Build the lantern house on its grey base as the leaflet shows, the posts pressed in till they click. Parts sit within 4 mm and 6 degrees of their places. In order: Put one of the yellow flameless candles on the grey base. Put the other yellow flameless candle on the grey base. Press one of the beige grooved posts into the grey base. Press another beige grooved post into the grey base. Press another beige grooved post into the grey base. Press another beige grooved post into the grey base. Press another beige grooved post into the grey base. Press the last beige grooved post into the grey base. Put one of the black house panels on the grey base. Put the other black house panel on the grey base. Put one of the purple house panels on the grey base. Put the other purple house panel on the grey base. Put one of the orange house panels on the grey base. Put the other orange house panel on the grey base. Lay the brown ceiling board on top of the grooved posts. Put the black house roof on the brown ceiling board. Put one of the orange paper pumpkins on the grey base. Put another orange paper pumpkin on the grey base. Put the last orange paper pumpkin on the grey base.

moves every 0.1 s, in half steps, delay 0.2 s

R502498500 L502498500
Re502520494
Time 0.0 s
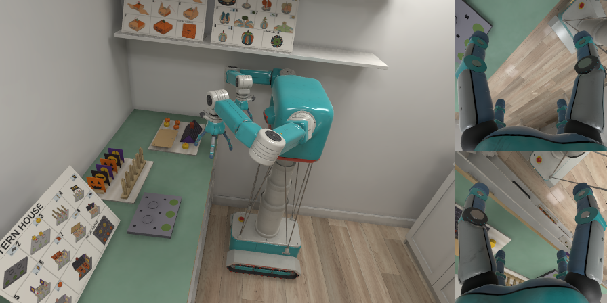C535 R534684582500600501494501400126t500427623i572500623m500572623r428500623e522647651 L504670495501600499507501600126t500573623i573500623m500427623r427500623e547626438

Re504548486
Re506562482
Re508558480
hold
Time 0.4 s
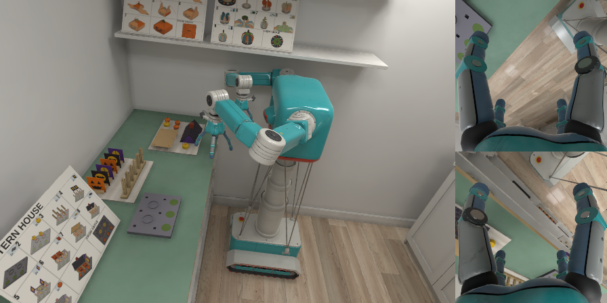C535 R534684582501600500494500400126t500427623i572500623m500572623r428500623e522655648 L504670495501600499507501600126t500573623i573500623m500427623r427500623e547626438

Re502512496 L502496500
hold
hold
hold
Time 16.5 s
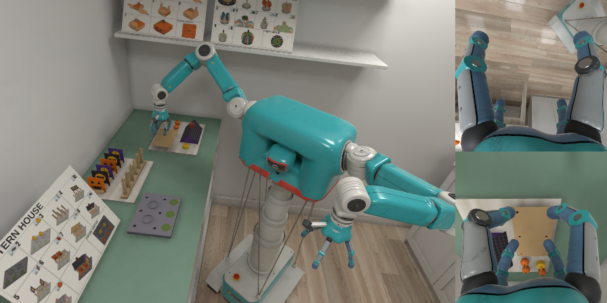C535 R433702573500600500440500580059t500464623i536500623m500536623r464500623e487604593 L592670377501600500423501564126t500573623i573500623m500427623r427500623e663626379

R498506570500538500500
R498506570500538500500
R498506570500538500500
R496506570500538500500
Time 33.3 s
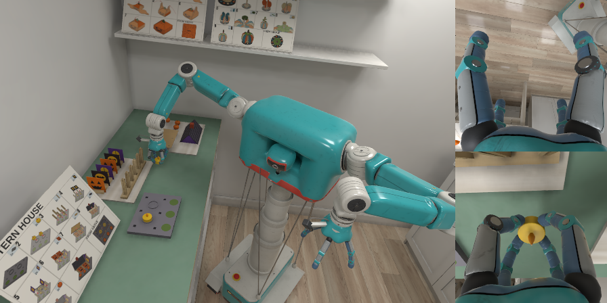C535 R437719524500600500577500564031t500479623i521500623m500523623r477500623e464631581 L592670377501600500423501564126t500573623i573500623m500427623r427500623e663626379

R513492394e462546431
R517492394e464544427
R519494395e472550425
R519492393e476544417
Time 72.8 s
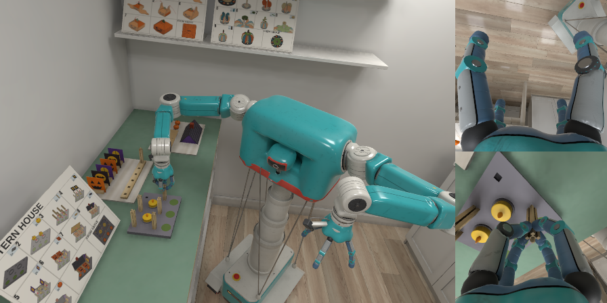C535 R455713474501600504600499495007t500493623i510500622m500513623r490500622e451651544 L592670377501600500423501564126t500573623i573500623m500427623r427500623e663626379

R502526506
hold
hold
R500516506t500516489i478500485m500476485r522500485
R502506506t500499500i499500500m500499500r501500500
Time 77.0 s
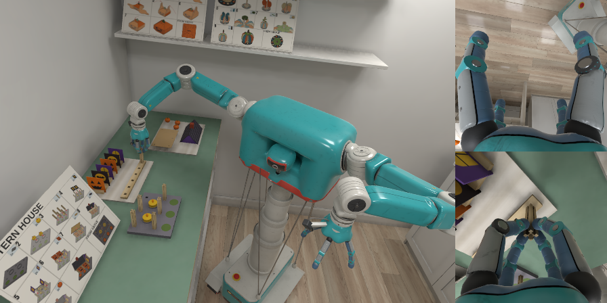C535 R416711535500600500600500494010t500489623i511500624m500512624r488500624e464630581 L592670377501600500423501564126t500573623i573500623m500427623r427500623e663626379

R500482500t500522485i468500474m500469476r529500477
R502466496r528500479
R509456478
R517456456
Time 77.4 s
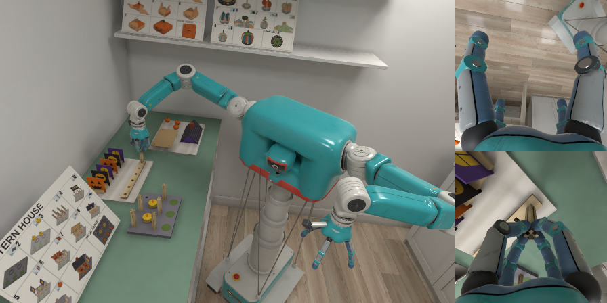C535 R416708535500600500600500494007t500490623i510500623m500511623r489500622e465628582 L592670377501600500423501564126t500573623i573500623m500427623r427500623e663626379

R524470427
R532484407
R536492397
R536492397e469530447
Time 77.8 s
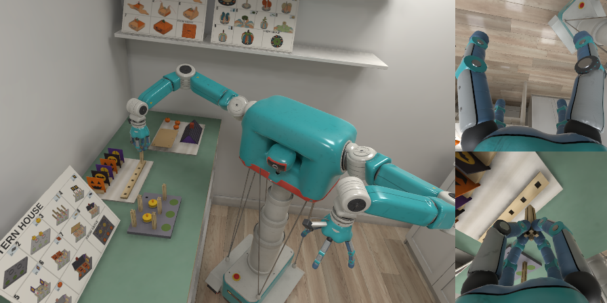C535 R420702520500600500600500494007t500490623i510500623m500511623r489500622e462631578 L592670377501600500423501564126t500573623i573500623m500427623r427500623e663626379

R536492397
R536492399
R536492399
R536492399498498500500
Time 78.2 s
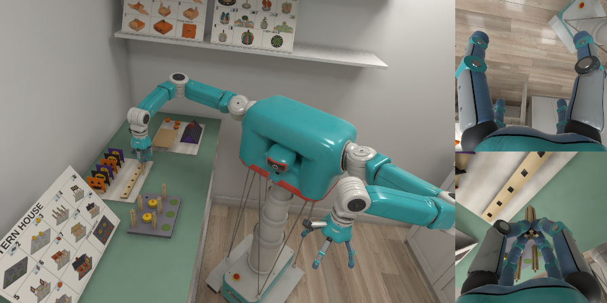C535 R428701498500600500600500494007t500490623i510500623m500511623r489500622e455638565 L592670377501600500423501564126t500573623i573500623m500427623r427500623e663626379

R534502405
R528514419
R517528452
R508534486
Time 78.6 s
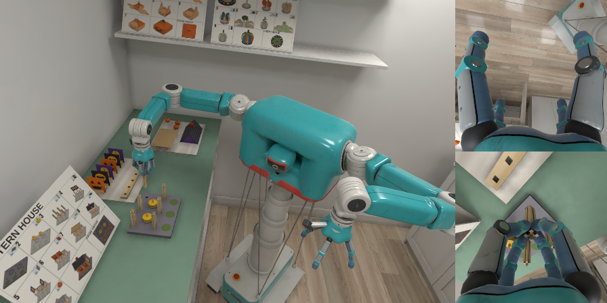C535 R435702478500600500600500495007t500490623i510500623m500511623r489500622e451644548 L592670377501600500423501564126t500573623i573500623m500427623r427500623e663626379

R502522502
hold
R500498500
Rr527500480
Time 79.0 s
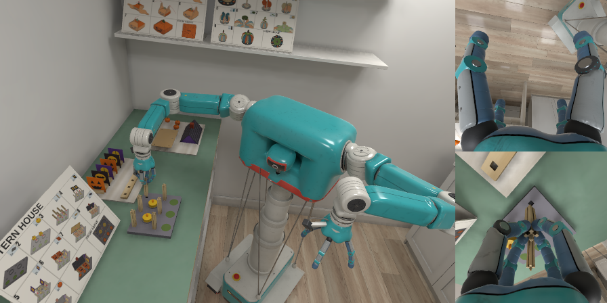C535 R436707476500600500600500495007t500490623i510500623m500511623r489500622e451647546 L592670377501600500423501564126t500573623i573500623m500427623r427500623e663626379

R500500502
R500506502504500498500
R498512502508502498500
R498512500
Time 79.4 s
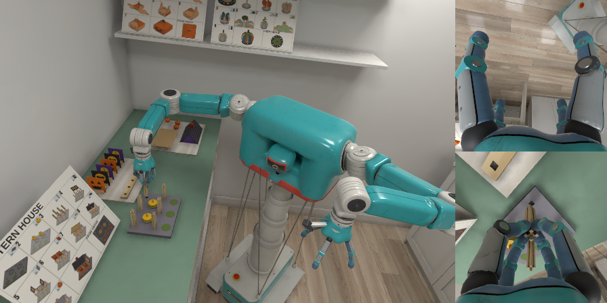C535 R435707476500600501600500495007t500490623i510500623m500511623r489500622e451647546 L592670377501600500423501564126t500573623i573500623m500427623r427500623e663626379

R500512500502500500500
R500512502
R502512502
R502520502t500525482i465500470m500467473r530500476
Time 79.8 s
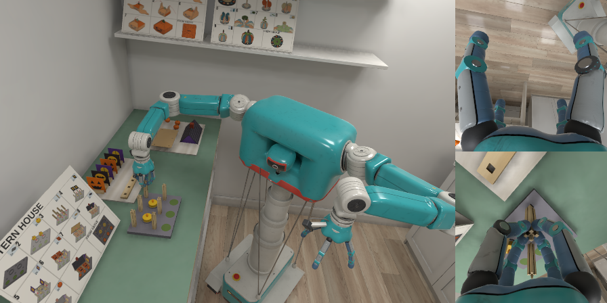C535 R435710476501600503600499495007t500490622i510500623m500511623r489500622e451649544 L592670377501600500423501564126t500573623i573500623m500427623r427500623e663626379

R500528502t500527479i462500465m500464468r533500472
R500534504t500529477i460500461m500462463r536500465
R502540504
R502540504m500462464r536500466
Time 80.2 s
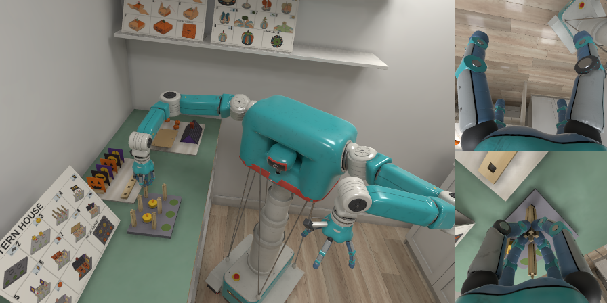C535 R435710475500600502600500494007t500490622i510500623m500510622r490500622e451649544 L593670377501600500423500564126t500573623i573500623m500427623r427500623e663626379

hold
hold
R502528506
R502516506
R500504504
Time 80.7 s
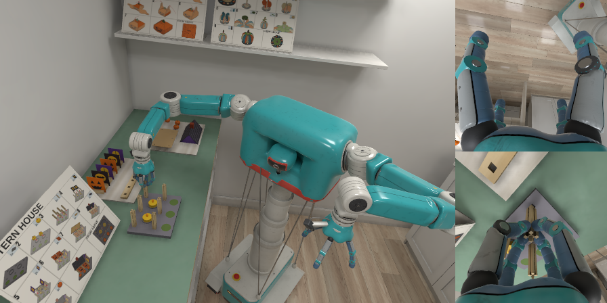C535 R435710475500600502600500494007t500490622i510500623m500510622r490500622e451649544 L593670377501600500423500564126t500573623i573500623m500427623r427500623e663626379

R502492504
R502480502
R502472502t500527480i462500465m500464468r534500470
R502480502t500522486i468500475m500470477r527500479
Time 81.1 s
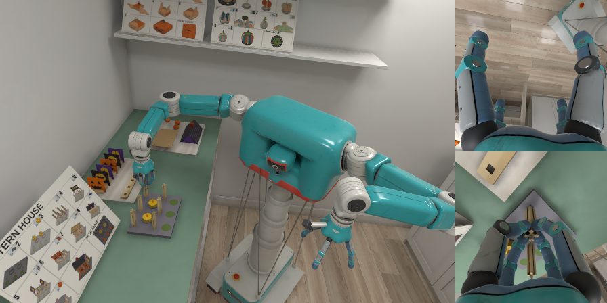C535 R435709476501600504600499495007t500490622i510500623m500510622r490500622e451648544 L592670377501600500423501564126t500573623i573500623m500427623r427500623e663626379

hold
Rt500522485
hold
hold
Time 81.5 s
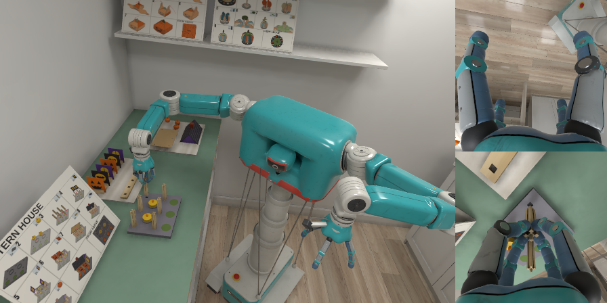C535 R435707476501600503600499495007t500490623i510500624m500510623r489500622e451647544 L592670377501600500423501564126t500573623i573500623m500427623r427500623e663626379

R500506502502500502500
R500516502502500504500
R502518502
R502512502
R500510500
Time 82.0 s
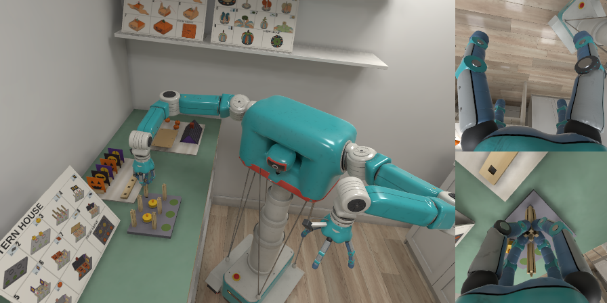C535 R435709476499600505600501495007t500490623i510500624m500510623r489500622e451648544 L592670377501600500423501564126t500573623i573500623m500427623r427500623e663626379

R500512500
R502514500
R502514502
R502520502t500523484i467500473m500468475r529500477
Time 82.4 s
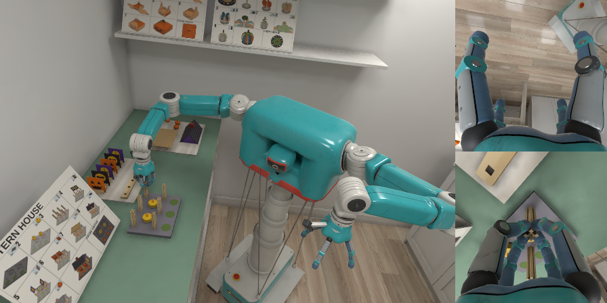C535 R435712476499600504600501495007t500490623i510500623m500510623r489500622e451650544 L592670377501600500423501564126t500573623i573500623m500427623r427500623e663626379

R500524502502500500500t500526480i464500467m500465470r532500472
R500524504t500528478i461500463m500463466r535500468
Rt500529477i460500461m500462464r536500467
hold
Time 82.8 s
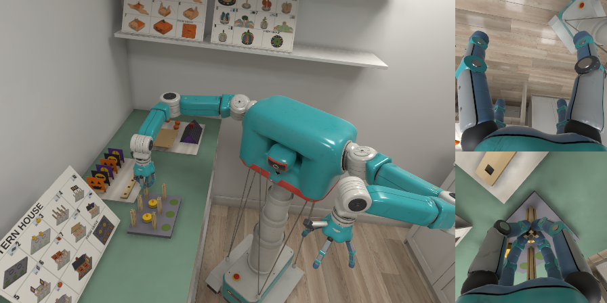C535 R435713476498600504600502495007t500490622i510500623m500510622r490500621e451650543 L592670377501600500423501564126t500573623i573500623m500427623r427500623e663626379

hold
R500514502t500516490i476500484m500477485r521500486
R500506504t500499500i499500500m500499500r501500500
R500506504t500499500i501500500m500501500r499500500
R500502502t500498500i502500500m500502500r498500500
R500484502t500497499i503500499m500503499r497500499
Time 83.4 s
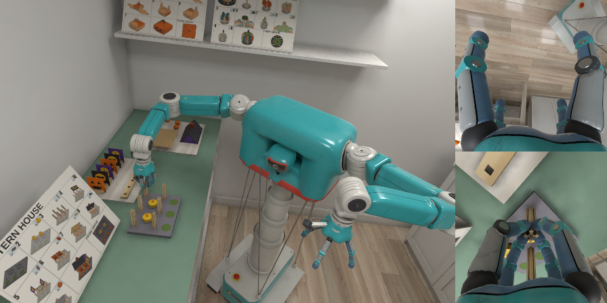C535 R435712476499600505600501495011t500488623i512500624m500512623r488500622e451650544 L592670377501600500423501564126t500573623i573500623m500427623r427500623e663626379

R496462504500502500500t500492500i509500499m500507500r492500500
R480446508498510504500t500491500i510500499m500510500r490500500
R460446513498518506500i507500500r493500501
R439462521498526508500m500504500r497500501
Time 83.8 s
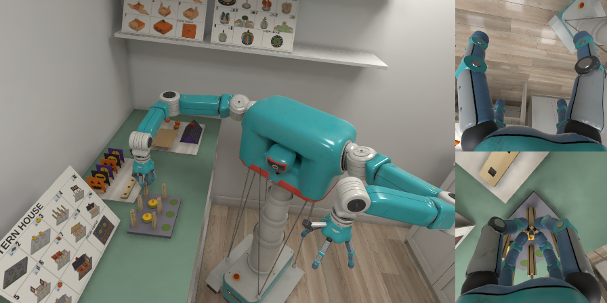C535 R433706476498600504600502492024t500481623i518500623m500518623r481500622e451647544 L592670377501600500423501564126t500573623i573500623m500427623r427500623e663626379

R427478524498532510500m500501500
R421484526496534512500m500499500
R421484526494534514500
R421484526494534512500
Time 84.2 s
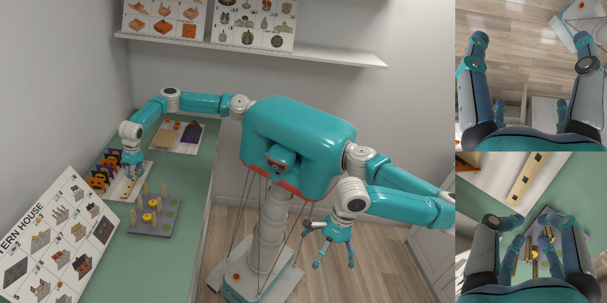C535 R418701481492600504595509470031t500478623i521500623m500522623r478500623e451644546 L592670377501600500423501564126t500573623i573500623m500427623r427500623e663626379

R421484526494536512500
R421484526494534512500
R421484526492534512500
R421486526492534512500
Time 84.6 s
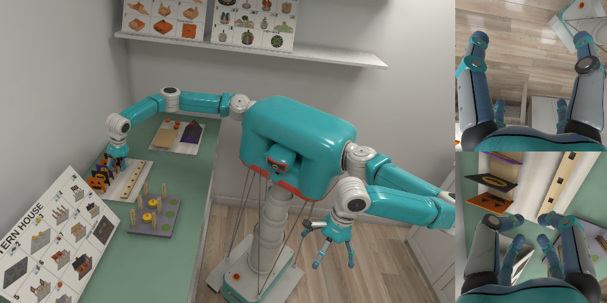C535 R400698486484599503583515446030t500478623i521500623m500522623r478500623e451644544 L592670377501600500423501564126t500573623i573500623m500427623r427500623e663626379

R425494524492532512500
R438522519494526510500
R460552513494518506500
R480558508
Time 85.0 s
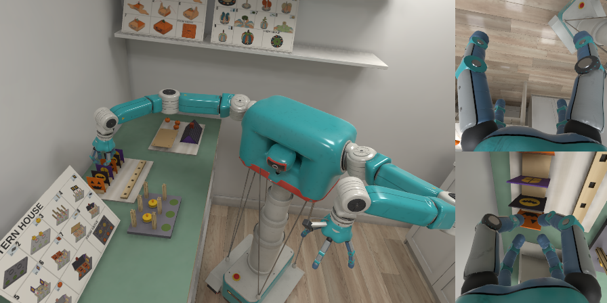C535 R385698491477597502567517428030t500478623i521500623m500522623r478500623e451645539 L592670377501600500423501564126t500573623i573500623m500427623r427500623e663626379

R494544504
R500524502500500502500
hold
hold
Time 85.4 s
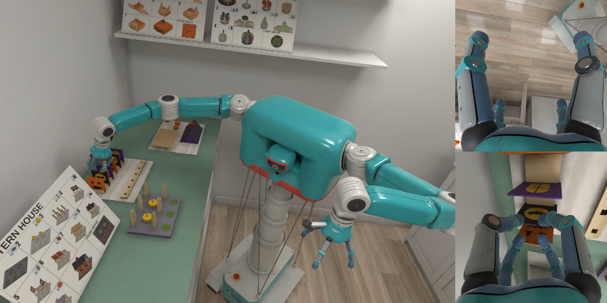C535 R382708492476597501564517425030t500478623i521500623m500522623r478500623e451650537 L592670377501600500423501564126t500573623i573500623m500427623r427500623e663626379

hold
R498512498t500504500i495500500m500496500r504500500
R496526494
R498532494t500504500i495500500m500496500r505500500
R500526498t500504500i495500500m500495500r505500500
